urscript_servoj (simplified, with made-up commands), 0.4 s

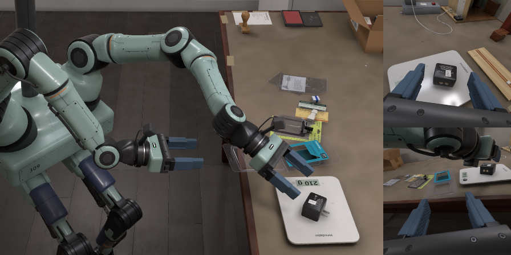R joints -36 32 -24 114 128 52 17, 429 98 97, 55 81 -18, 83 -56 0, 64. L joints 13 51 45 61 61 -43 76, 679 202 99, 86 21 -46, 23 -97 -1, 78. Torso joints 166. Camera 1145 -688 1034, -53 57 -63, 72 69 2
right: servoj([-0.6294, 0.5580, -0.4251, 1.9979, 2.2264, 0.9139, 0.3032])
right: rq_move(80)
left: servoj([0.2282, 0.8899, 0.7832, 1.0730, 1.0684, -0.7426, 1.3218])
left: rq_move(43)
set_torso([0.166])

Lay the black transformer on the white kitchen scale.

left: servoj([0.2484, 0.8328, 0.7962, 1.1642, 1.0695, -0.7740, 1.3610])
